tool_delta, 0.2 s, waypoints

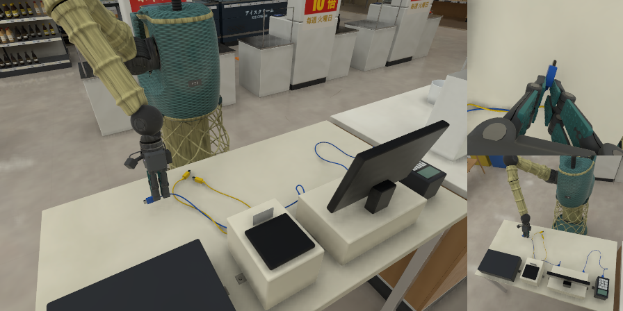R -243 580 622, 3 98 -22, -47 20 86, 11. Base. Camera 1444, -1 58 81, 100 3 0

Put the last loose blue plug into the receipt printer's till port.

R483490499517490469490 B500500500
